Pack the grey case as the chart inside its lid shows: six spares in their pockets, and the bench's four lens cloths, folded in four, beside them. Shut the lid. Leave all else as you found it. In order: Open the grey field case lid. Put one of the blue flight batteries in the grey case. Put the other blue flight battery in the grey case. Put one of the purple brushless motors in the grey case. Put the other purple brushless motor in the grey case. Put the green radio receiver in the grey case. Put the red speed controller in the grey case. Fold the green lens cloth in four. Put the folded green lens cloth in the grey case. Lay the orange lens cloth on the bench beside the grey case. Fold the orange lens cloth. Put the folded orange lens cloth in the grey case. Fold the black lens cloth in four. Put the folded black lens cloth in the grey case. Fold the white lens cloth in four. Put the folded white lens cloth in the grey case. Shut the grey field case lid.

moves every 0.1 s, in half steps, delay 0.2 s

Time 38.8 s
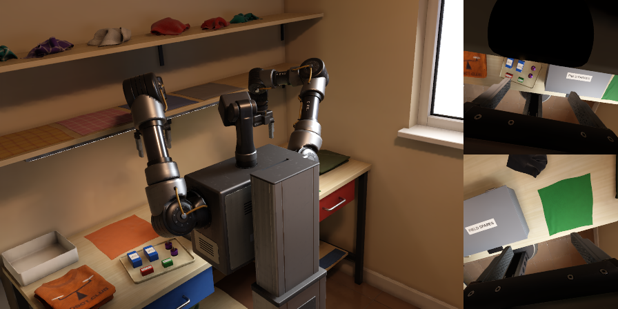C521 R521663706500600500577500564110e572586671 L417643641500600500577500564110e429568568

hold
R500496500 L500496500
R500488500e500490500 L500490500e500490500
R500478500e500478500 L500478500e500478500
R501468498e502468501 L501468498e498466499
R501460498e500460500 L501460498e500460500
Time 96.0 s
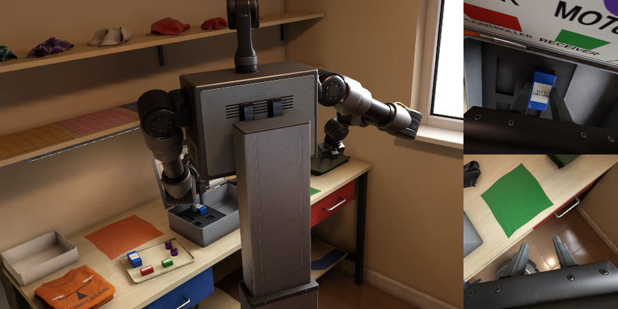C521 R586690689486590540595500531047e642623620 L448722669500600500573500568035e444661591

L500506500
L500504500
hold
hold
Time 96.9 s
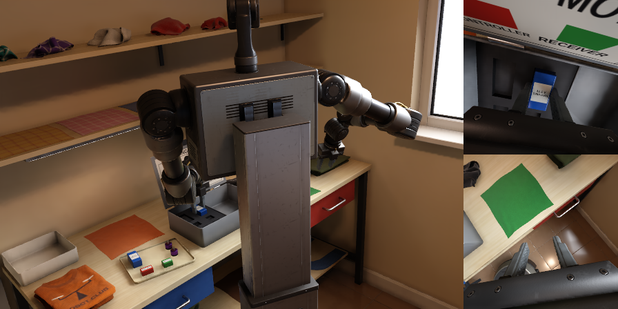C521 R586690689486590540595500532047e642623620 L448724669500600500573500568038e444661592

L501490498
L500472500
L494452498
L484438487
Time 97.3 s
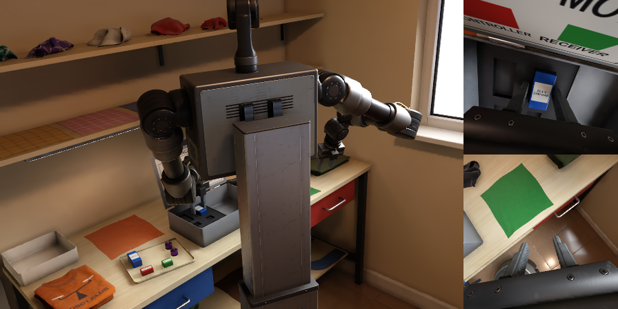C521 R586690689486590540595500532047e642623620 L448723669500600500573500568046e444661591

L471446472503502503500
L456464455504504506500
L444482437506506507500
L437490423507506505500
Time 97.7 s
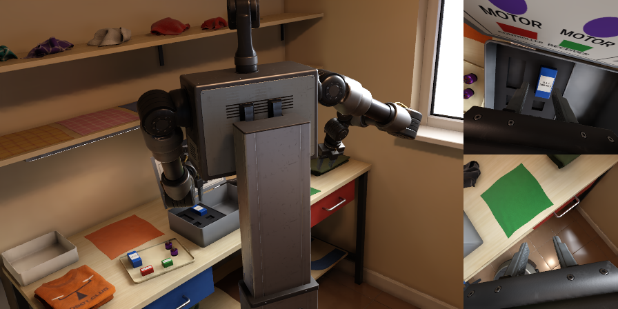C521 R586691689486590540595500532047e642623620 L445712666499600501573500568046e443663588

L435494418507506505500
L435498418506504507500
L438502421504504506500
L444508422501502503500e505514428
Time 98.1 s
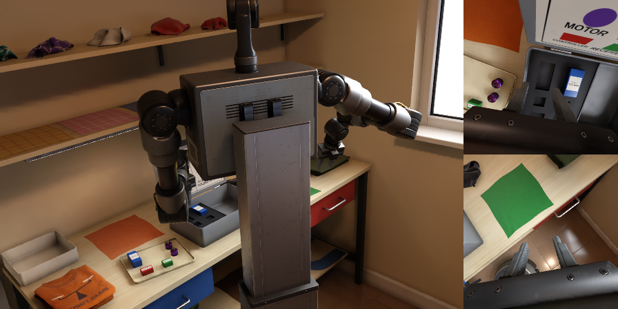C521 R586690689486590540595500532047e642623620 L433709652495600506576499565046e439669572

L448514423
L450518424
L448520428
L445522429
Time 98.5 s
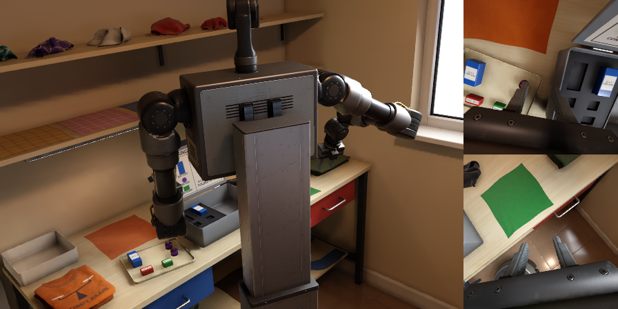C521 R586690689486590540595500532047e642623620 L421711635493599508577500564046e439672556

L441524434496504498500
L440526437494508498500
L439530439493512497500
L439532439492514494500
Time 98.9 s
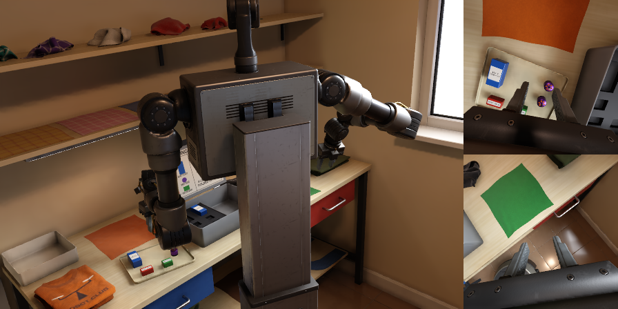C521 R586690689486590540595500532047e642623620 L410715620494600508578500563046e443673545

L438534441492514494500
L437536443491514496500
L450542455494510498500
L473548477
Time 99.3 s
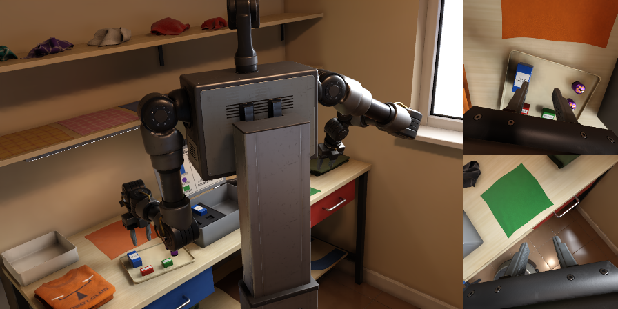C521 R586690689486590540595500532047e642623620 L397722607499600503583499555046e447673545

L493546495
L500536500499500502500
L502524501
hold
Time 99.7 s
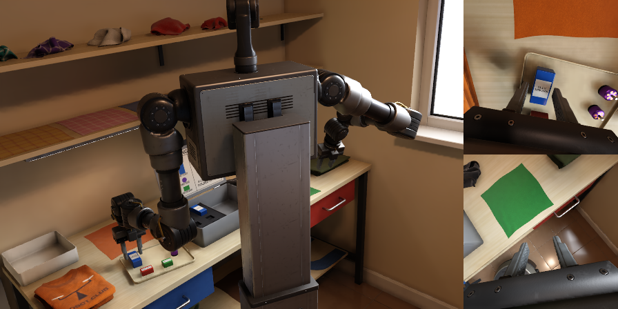C521 R586690689486590540595500532047e642623620 L391731601500600501586500551046e444673545

hold
hold
L500500500500500500483
hold
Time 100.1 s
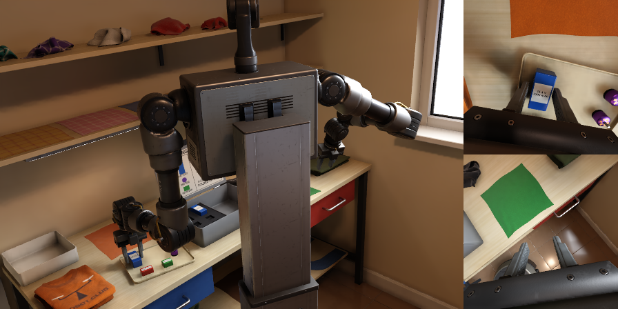C521 R586690689486590540595500532047e642623620 L391734601500600500586500551046e443673544

hold
hold
hold
hold
L500500500500500500492
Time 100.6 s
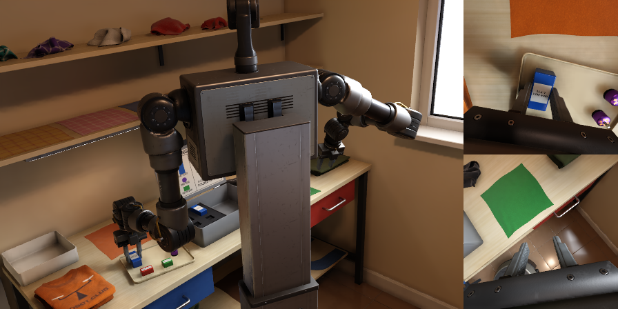C521 R586690689486590540595500532047e642623620 L391734601500600500586500551035e443673544

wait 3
L500492500
L500482500
L500466500
L503454503
L524448521502496501500
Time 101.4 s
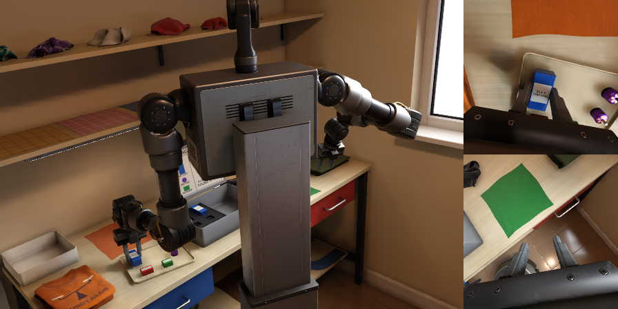C521 R586690689486590540595500531047e642623620 L391732601500600500586500551035e444673544

L546452541504492502500
L560456554505490504500
L560460554505490504500
L560462554506490502500
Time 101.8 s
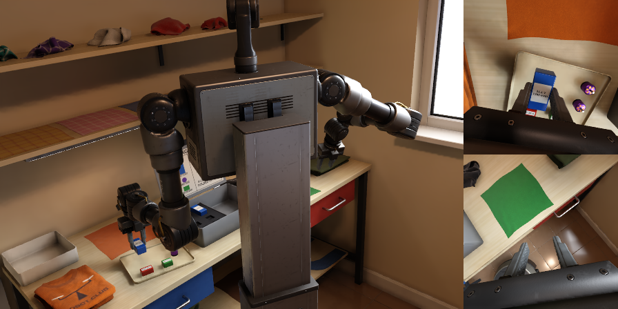C521 R586690689486590540595500531047e642623620 L397722607498600502584500554035e446673545

L557466555506492502500
L556470558506492502500
L556472558506492502500
L557474561506492502500
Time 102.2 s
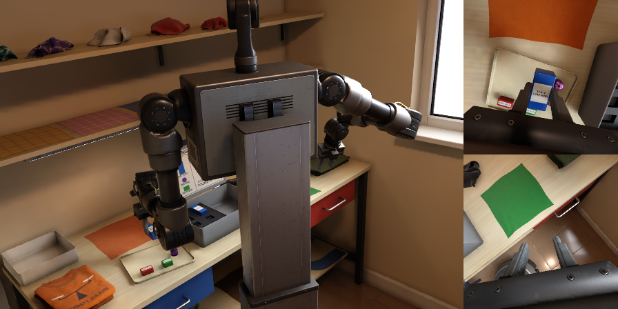C521 R586690689486590540595500531047e642623620 L409714619495600505580501560035e443673545

L556478563
L550482567503498499500
L547484572
L546488576499498497500
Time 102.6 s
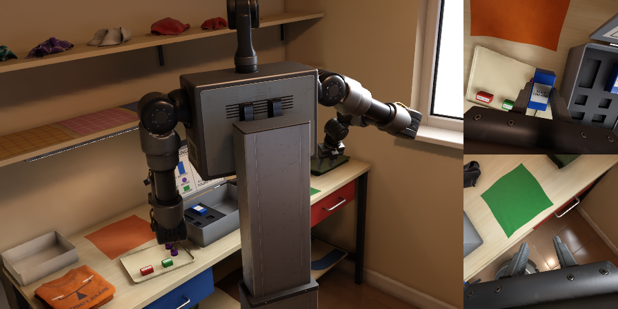C521 R586690689486590540595500531047e642623620 L421710632493599508577501564035e439673552

L545496578497498497500
L544510580492494492500
L541526576491492492500
L530546552492492492500
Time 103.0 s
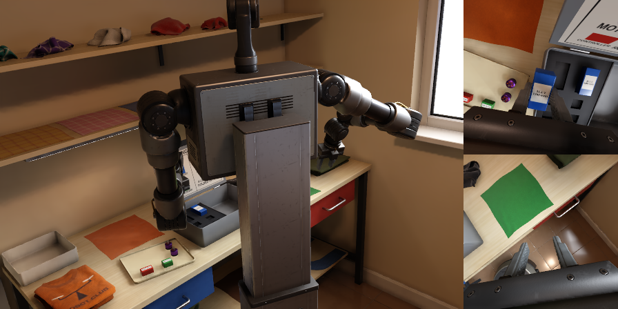C521 R586690689486590540595500531047e642623620 L430708648495600506576500565035e438670567

L514560523493496495500
L503548503497498497500
L498524499
L499508497
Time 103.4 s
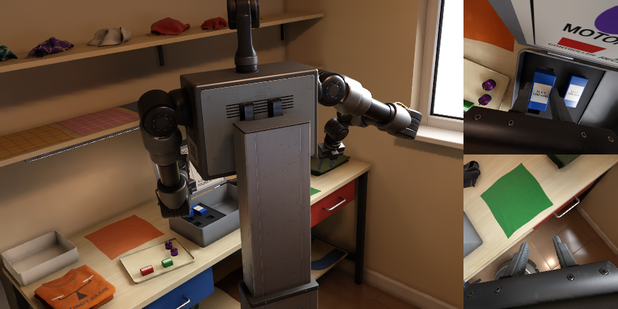C521 R586691689486590540595500531047e642623620 L435718657499600499573501568035e440666580

hold
hold
L501502498
L501504498
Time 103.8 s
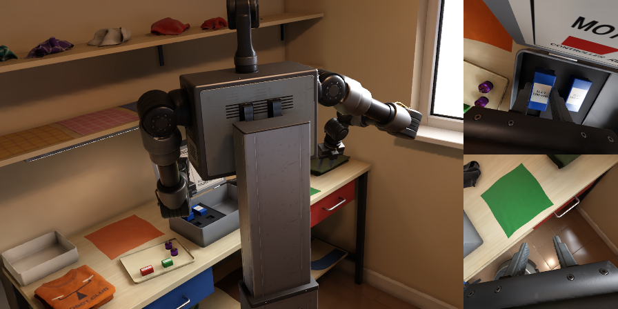C521 R586690689486590540595500532047e642623620 L435720657500600500573500568035e440666580

L501508498
L500510500
L500512500
L500510500
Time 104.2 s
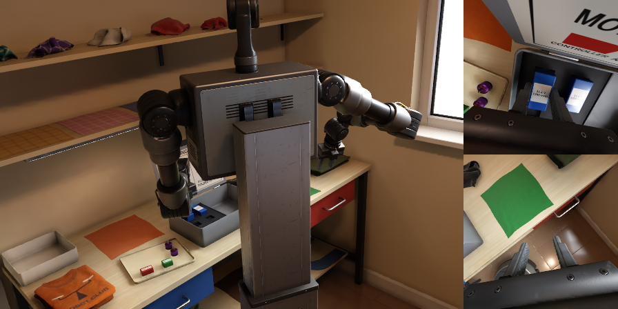C521 R586690689486590540595500532047e642623620 L436722657500600500573500568035e440666579

L500506500
L498504499
L498502499
hold
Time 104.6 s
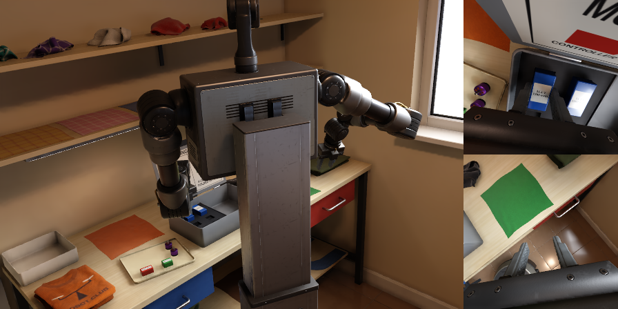C521 R586691689486590540595500532047e642623620 L436724657500600500573500568035e440666580

hold
L500500500500500500510
hold
hold
hold
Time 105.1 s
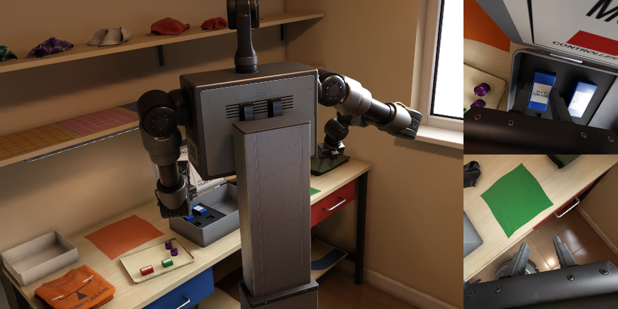C521 R586690689486590540595500532047e642623620 L435724657500600500573500568038e440666579

L500498500
L500480500
L499460497
L492444488502502501497
L483438473503504503500
